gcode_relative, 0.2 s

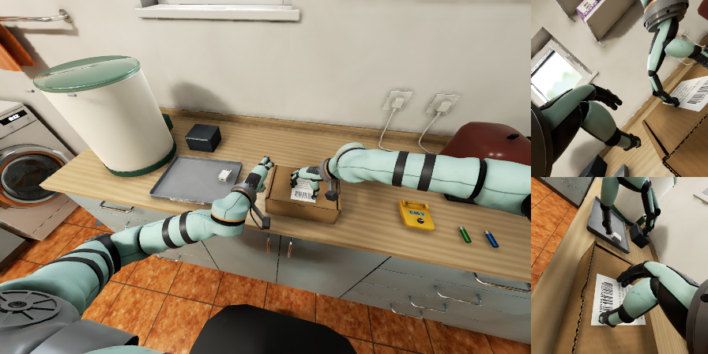R 503 -7 93, 2 3 -100, 48 88 3, 60, tips 12 3 104, 18 75 105, 4 76 105. L 491 108 145, 69 -9 -71, -70 15 -70, 62, tips 12 -2 104, 18 -76 106, 3 -76 105. Base. Head 13 43. Camera 108 18 569, 66 16 -74, 22 -97 -2

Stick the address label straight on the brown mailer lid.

T1 G91 G1 X0.4 Y0.5 Z-0.8 A0.0 B0.0 C0.0 S59.3
T2 G91 G1 X15.8 Y27.9 Z6.6 A0.2 B4.2 C-2.9 S62.4
